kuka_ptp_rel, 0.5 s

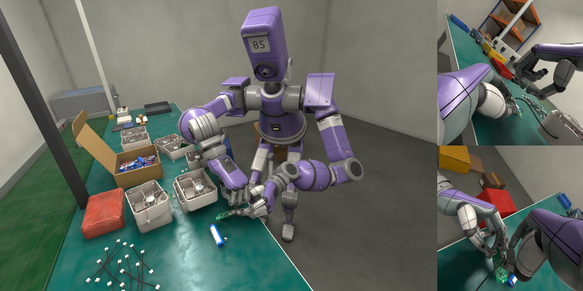R joints 126 14 -68 59 86 -74 -30, 680 12 73, 8 -10 -99, 34 94 -7, 0, tips 18 38 106, 19 53 107, 6 43 69, -10 41 62. L joints 68 27 -43 109 -17 -38 131, 657 16 42, 57 -80 -17, -82 -55 -14, 7, tips 16 -43 124, 15 -76 126, 5 -54 123, -10 -40 66. Torso joints 197. Camera 1087 201 479, -79 -42 -45, -42 90 -9

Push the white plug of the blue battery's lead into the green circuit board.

R: PTP_REL {A1 -0.77, A2 -2.64, A3 -0.66, A4 -6.14, A5 -7.89, A6 9.45, A7 6.14}
R: GRIP(3.6)
R: SET_thumb({thumb_x 0.0, thumb_y -1.6, thumb_z 0.6})
R: SET_index({index_x -0.1, index_y 2.2, index_z 0.3})
R: SET_middle({middle_x 0.0, middle_y 0.2, middle_z 2.4})
R: SET_ring({ring_x 0.0, ring_y 0.0, ring_z 1.0})
L: PTP_REL {A1 -0.02, A2 0.02, A3 0.01, A4 0.06, A5 0.00, A6 -0.03, A7 -0.01}
L: GRIP(0.0)
